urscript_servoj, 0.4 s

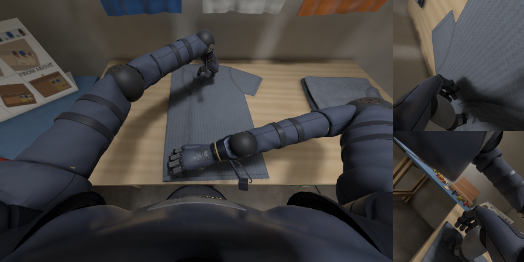R joints 74 42 -111 139 45 -11 8, 225 55 839, -3 53 -85, -22 82 52, 34, tips 15 22 124, 21 71 125, 4 71 125, -12 71 122, -28 74 110. L joints 82 -3 -83 45 64 -62 -37, 711 -36 845, 39 44 -81, -28 89 35, 35, tips 15 -22 124, 21 -72 125, 4 -72 125, -12 -72 122, -27 -74 109. Torso joints 597. Base. Head 0 60. Camera 117 0 1291, 50 0 -87, 0 -100 0
servoj([1.2882, 0.7263, -1.9359, 2.4182, 0.7861, -0.1878, 0.1322]) # right
rq_move(164) # right
set_thumb([0.015, 0.022, 0.124]) # right
set_index([0.021, 0.071, 0.125]) # right
set_middle([0.004, 0.071, 0.125]) # right
set_ring([-0.012, 0.071, 0.122]) # right
set_little([-0.028, 0.074, 0.110]) # right
servoj([1.4259, -0.0521, -1.4406, 0.7871, 1.1102, -1.0861, -0.6389]) # left
rq_move(163) # left
set_thumb([0.015, -0.022, 0.124]) # left
set_index([0.021, -0.072, 0.125]) # left
set_middle([0.004, -0.072, 0.125]) # left
set_ring([-0.012, -0.072, 0.122]) # left
set_little([-0.027, -0.074, 0.109]) # left
set_torso([0.597])
set_base([0.000, 0.000, 0.0000])
set_head([0.0006, 1.0493])

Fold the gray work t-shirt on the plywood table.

servoj([1.3353, 0.7654, -1.9705, 2.4400, 0.8038, -0.1354, 0.1186]) # right
set_little([-0.028, 0.073, 0.110]) # right
servoj([1.4406, -0.0675, -1.4439, 0.8028, 1.0881, -1.0942, -0.6037]) # left
rq_move(162) # left
set_index([0.021, -0.071, 0.125]) # left
set_ring([-0.013, -0.072, 0.122]) # left
set_base([0.000, 0.000, -0.0001])
